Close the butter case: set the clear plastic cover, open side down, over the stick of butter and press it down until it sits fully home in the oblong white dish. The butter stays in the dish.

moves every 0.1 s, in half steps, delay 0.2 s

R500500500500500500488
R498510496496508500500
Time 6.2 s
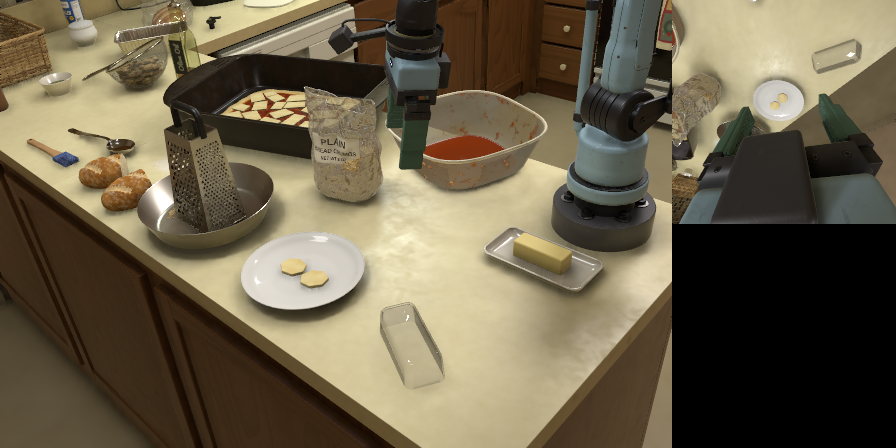C534 R514606450488599506509508401094

R495524489490520497500
R492542480483536494500
R489556472477548490500
R489564468474554489500
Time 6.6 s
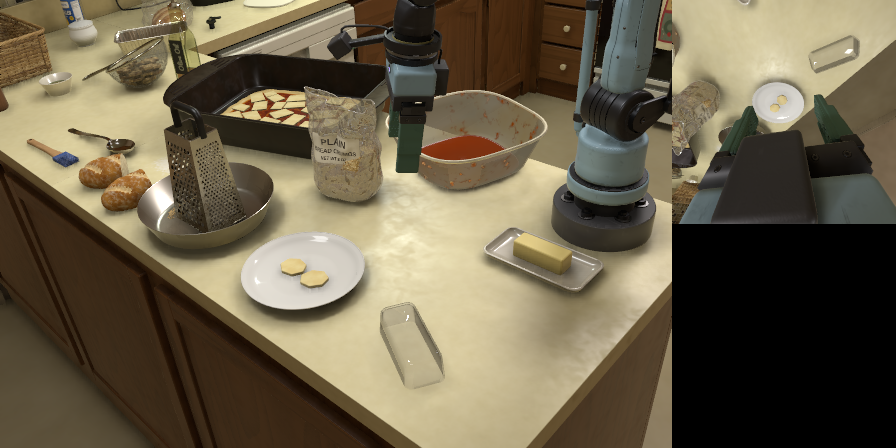C534 R513610448490599502497502400082

R490566465473556487500
R490568465474558485500
R490566465475560480500
R491566463476560477500
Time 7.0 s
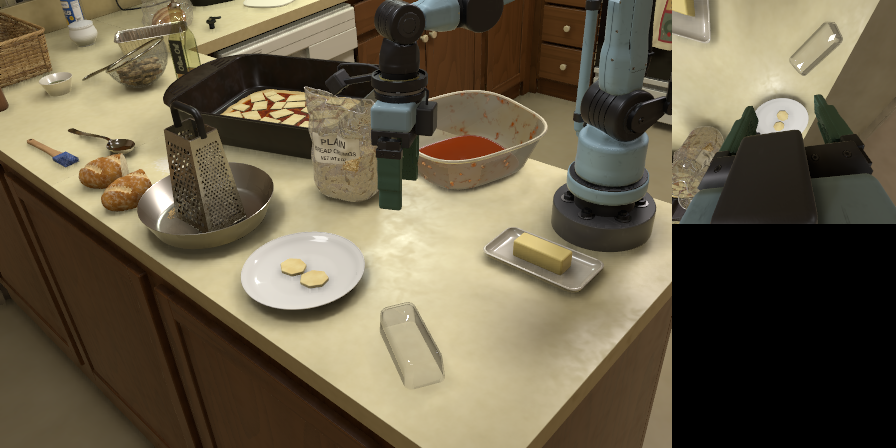C534 R511622442496599489465488407082

R493566462477558475500
R495566461479556474500
R497564460480556471500
R498560458482554471500
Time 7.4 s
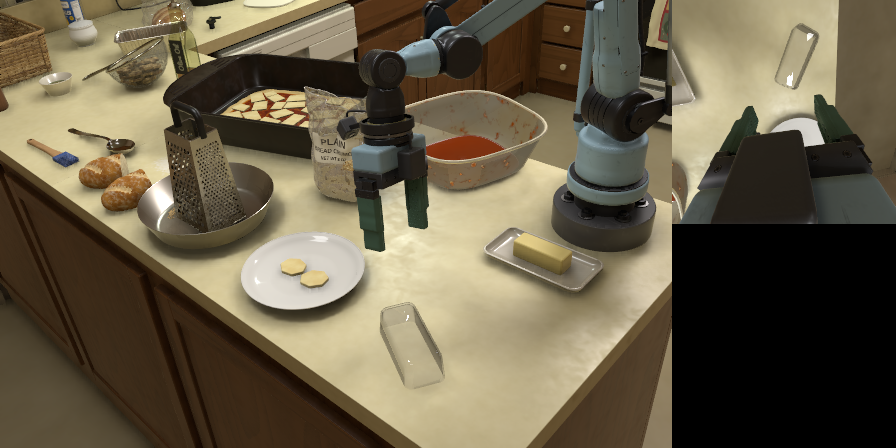C534 R509635435503596473429483431082

R501556459484550470500
R502546462487542473500
R504536468488534477500
R504522479492522486500
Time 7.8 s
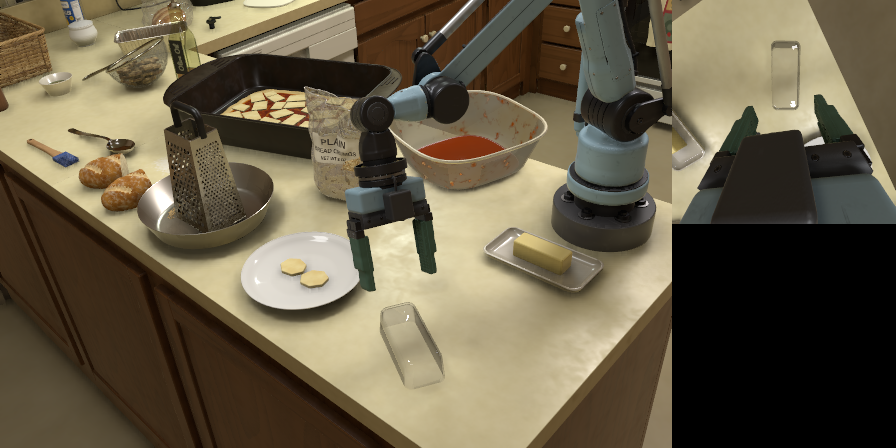C534 R509647427510591459408493462082

R503510490
R501502497499502498500
hold
hold
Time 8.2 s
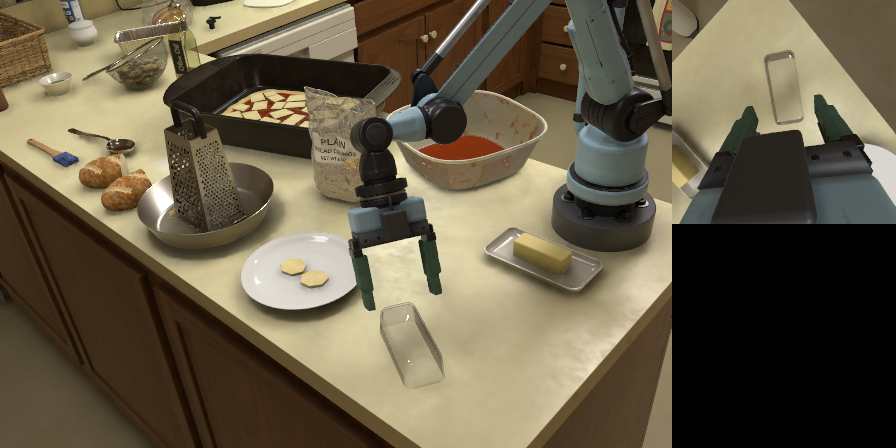C534 R510651423512588454403500475082

R500512489
R504526477
R506536467
R507538465500500500493
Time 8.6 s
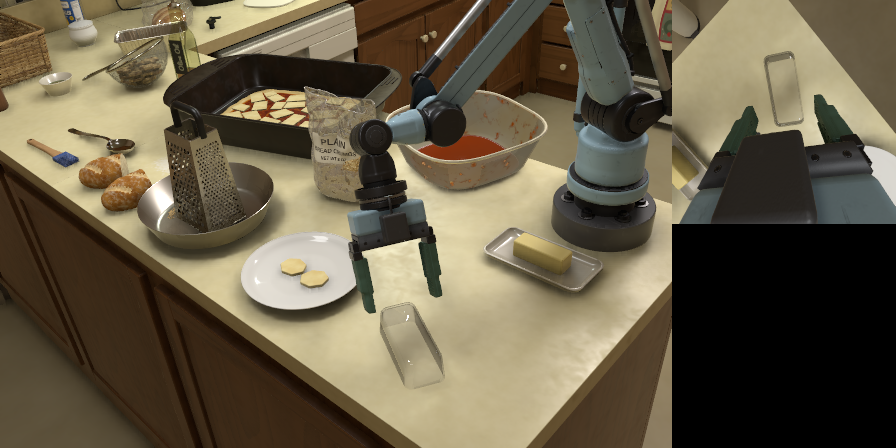C534 R510653421512588454403500475082

R506536467
R506532472500500500484
R506524478
R504518483
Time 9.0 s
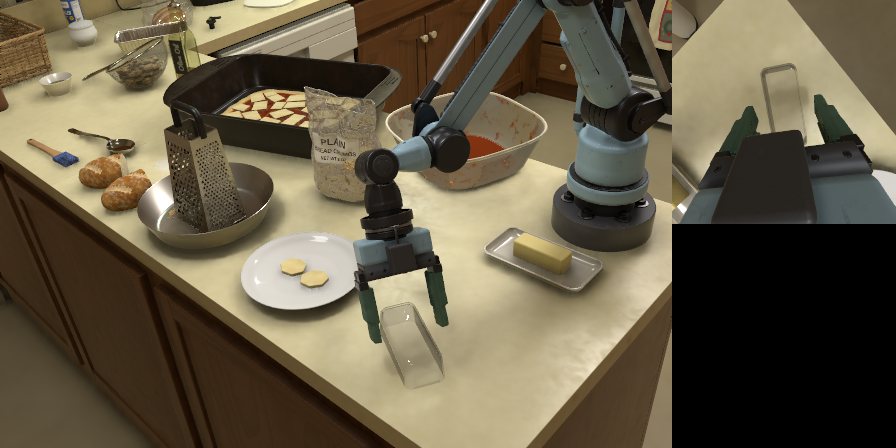C534 R511659415512588454403500475082

R503510492
hold
hold
R500500500500500500460
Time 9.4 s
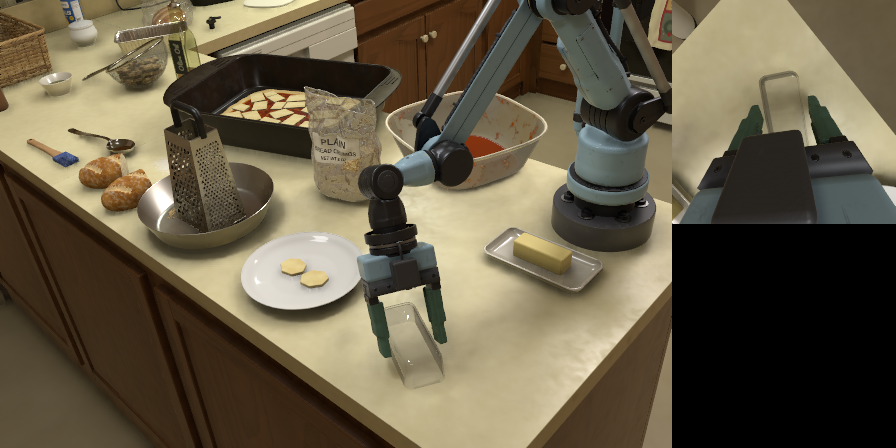C534 R512662412512588454403500475066

R500500500500500500460
R500500500500500500460
R500500500500500500460
R500500500500500500490
R500500500500500500490
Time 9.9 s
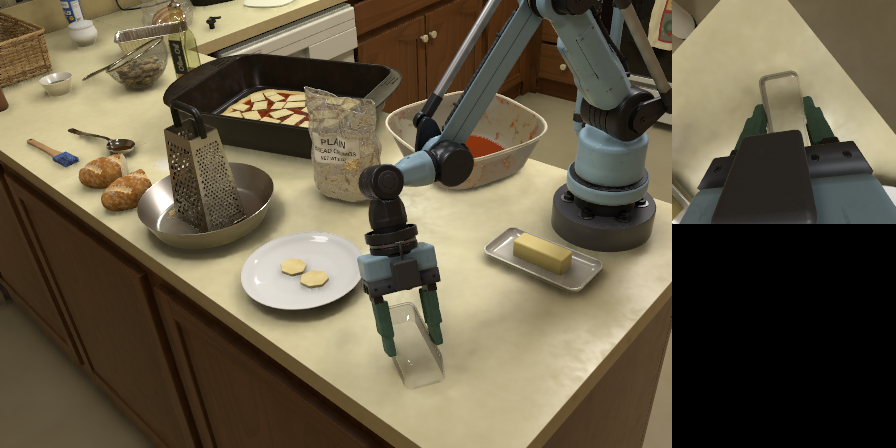C534 R512662412512588454403500475054

R500500500500500500490
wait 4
R503476503500498500500
R510454509500494500500
R529434523500488500500
R547434537500482500500
R569452554500478500500
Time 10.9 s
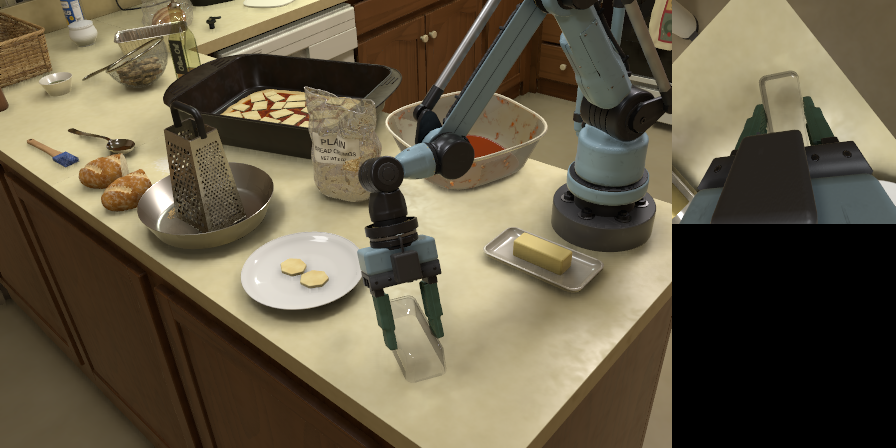C534 R513657413513588454404500473053

R585476567500476500500
R595492576500476500500
R598498577500476500500
R598500577501476497500
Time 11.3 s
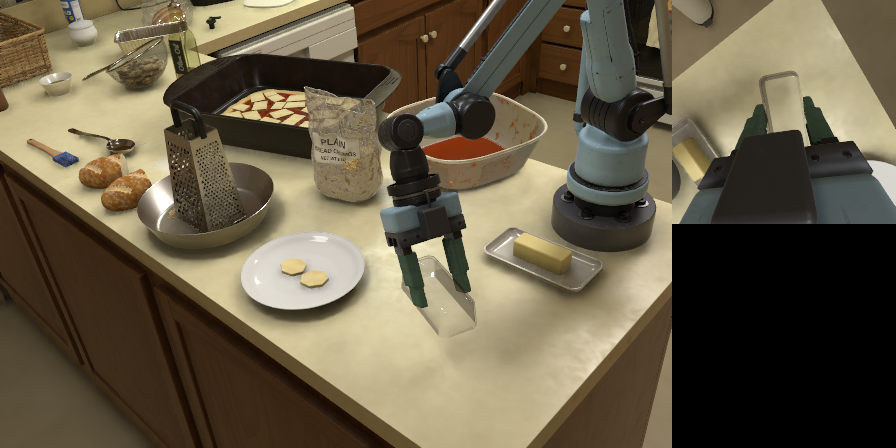C534 R525649423518588456408500461053

R596502578501474497500
R597502579502474499500
R596502578500476500500
R592504573502478499500
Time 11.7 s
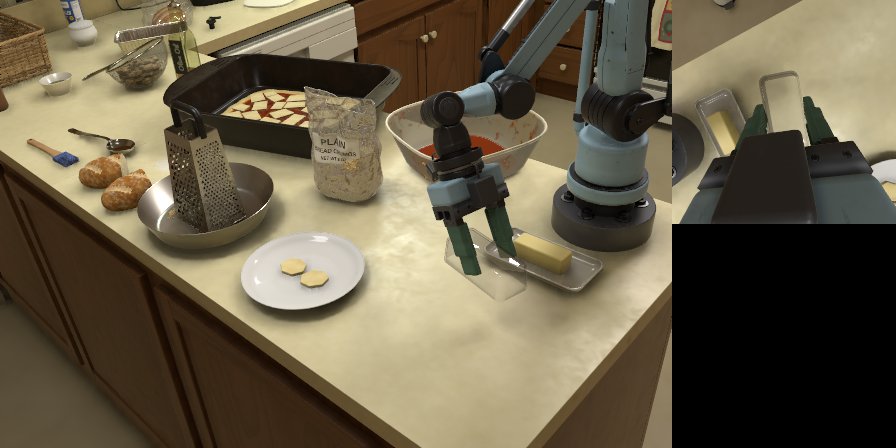C534 R544648438526588459415500447053

R583508568501478497500
R566514555502482499500
R549516541500486500500
R526512522
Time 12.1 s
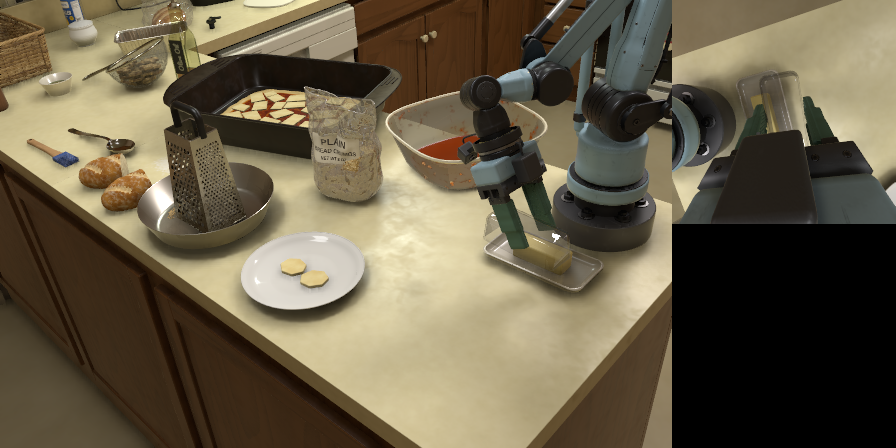C534 R564649453532588464426500433053

R512506508
hold
R500500500
hold
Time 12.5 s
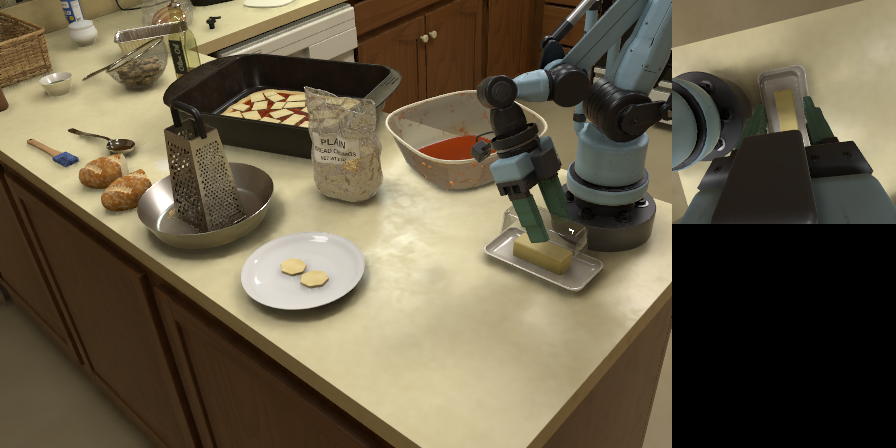C534 R568651457534588466429500430053

hold
R500512500
R501526497
R501536497
R499536498
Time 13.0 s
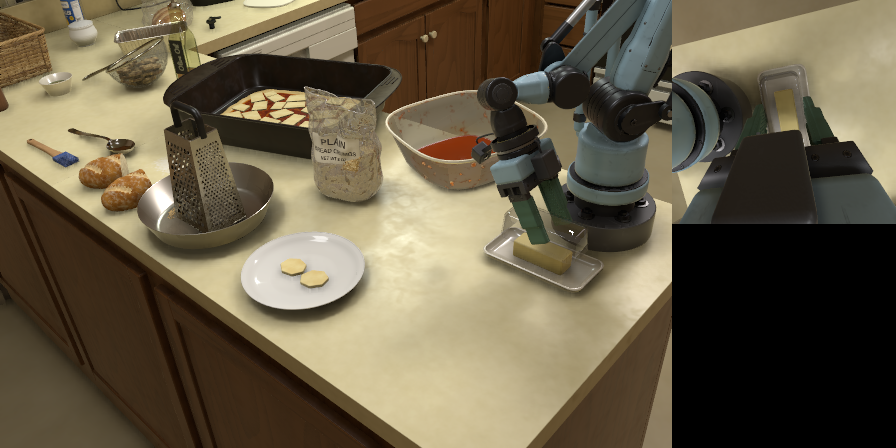C534 R569653457534588466429500430053

R498532501
R498524501
R500518500
R500514500
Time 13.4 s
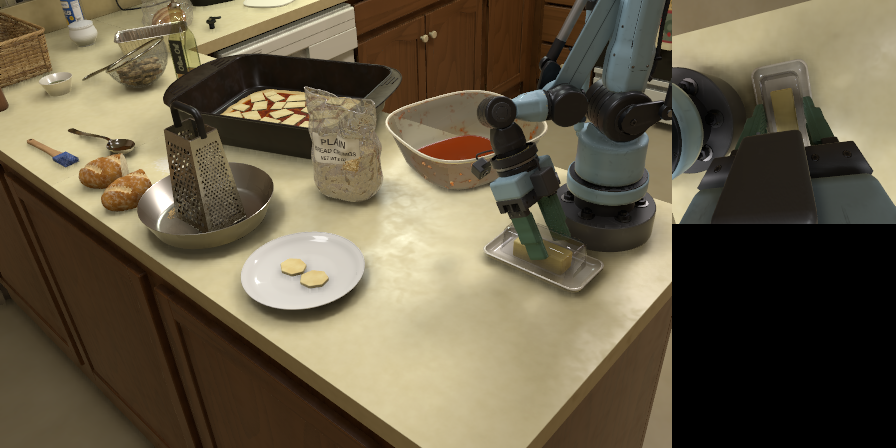C534 R569660457534588466429500430053

R500510500
R500510500
hold
R500500500
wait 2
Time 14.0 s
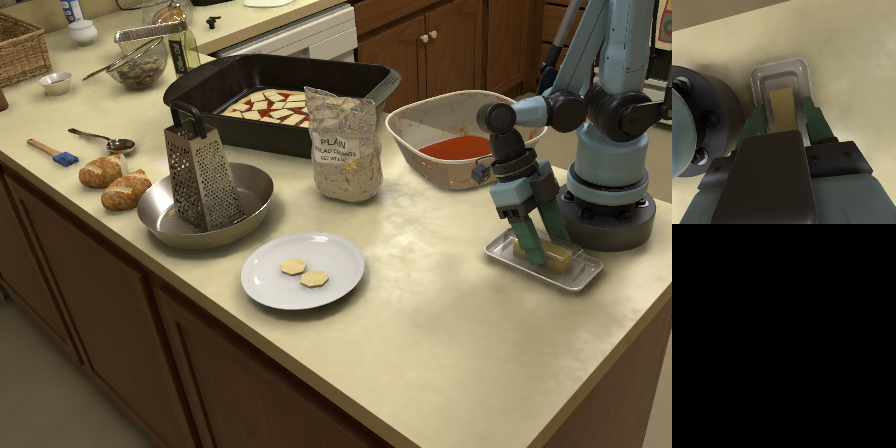C534 R569661457534588466429500430053

hold
hold
R500500500500500500517
hold
hold
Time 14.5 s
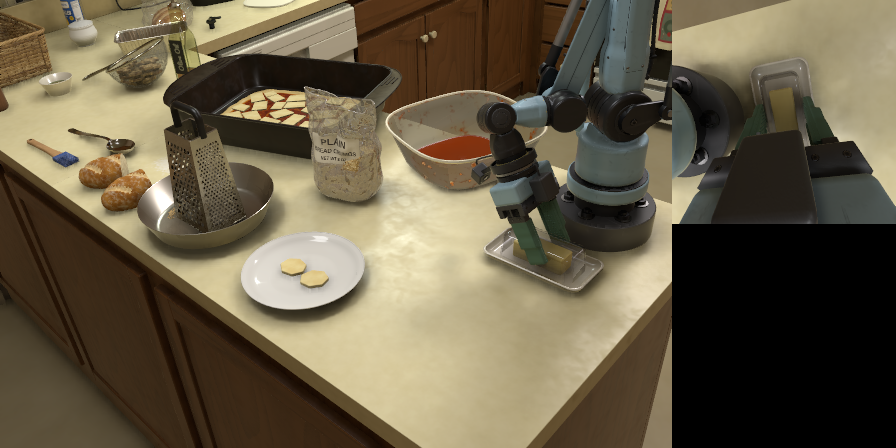C534 R569661457534588466429500430053

hold
R500500500500500500525
R495486504
R489466511
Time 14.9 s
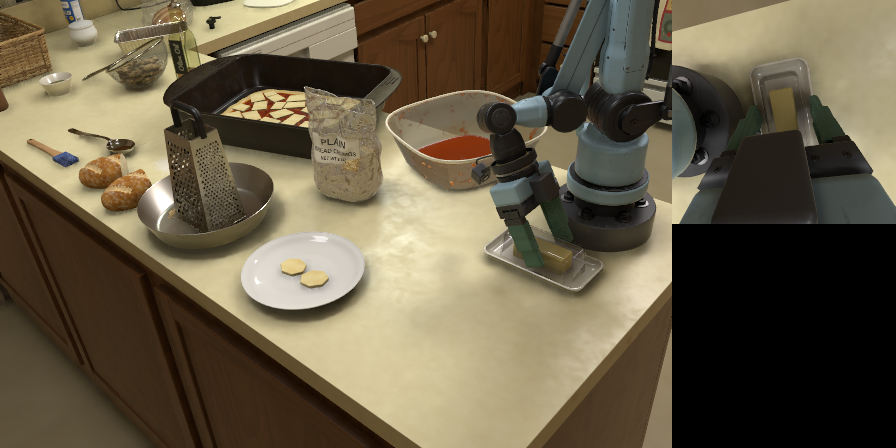C534 R569661457534588466429500430077

R484444515
R483432518
R483424518
R482416520
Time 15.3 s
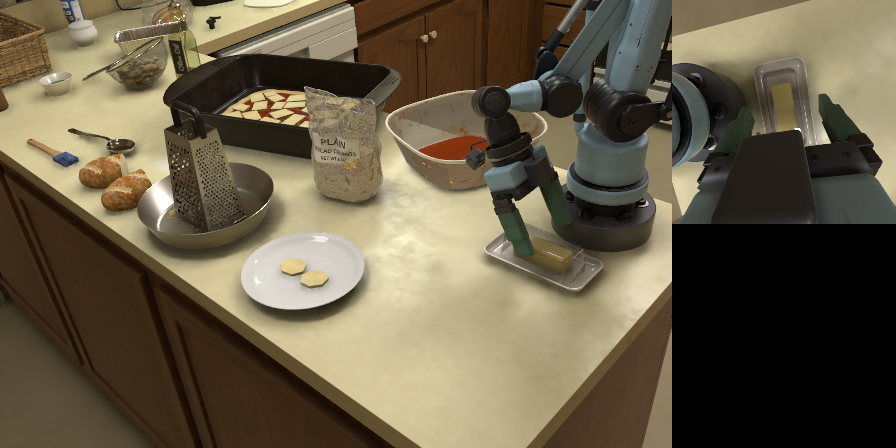C534 R566652460534588466429500430094

R483414518
R486426514
R491444510
R494470507
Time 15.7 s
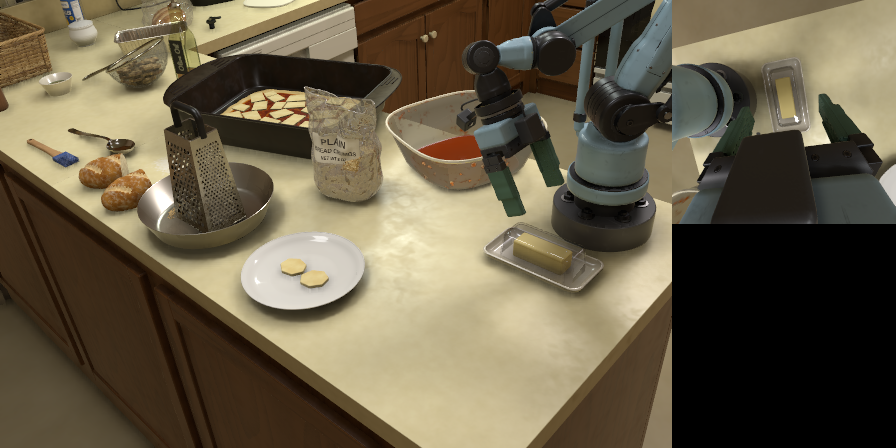C534 R563636463534588466429500430094

hold
hold
hold
hold
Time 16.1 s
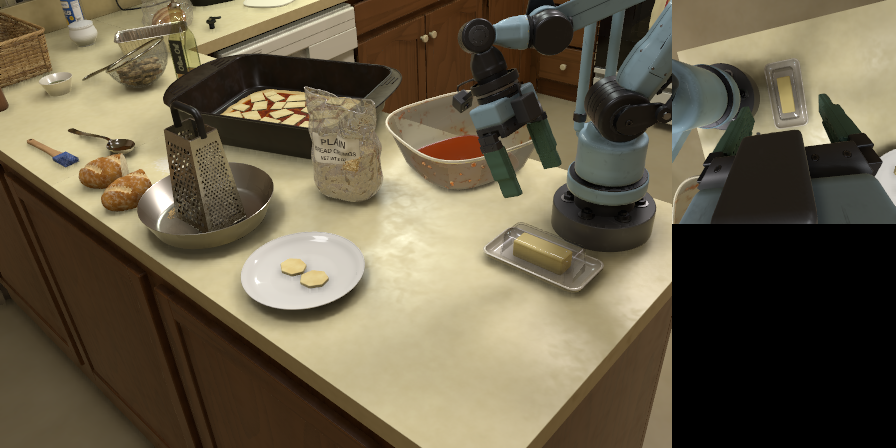C534 R562633464534588466429500430094

hold
hold
hold
hold
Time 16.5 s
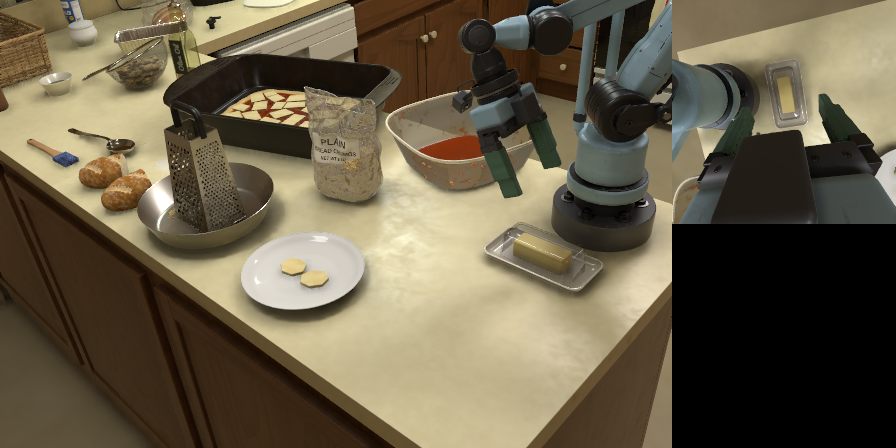C534 R562633464534588466429500430094

hold
hold
hold
hold
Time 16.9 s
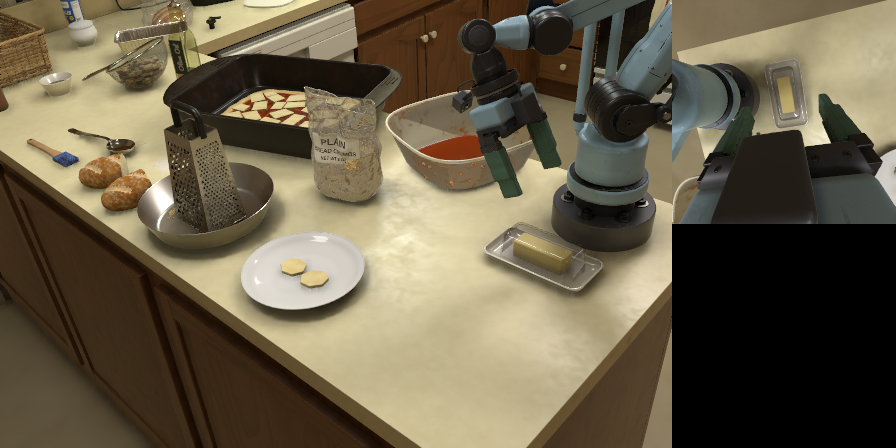C534 R562633464534588466429500430094

done
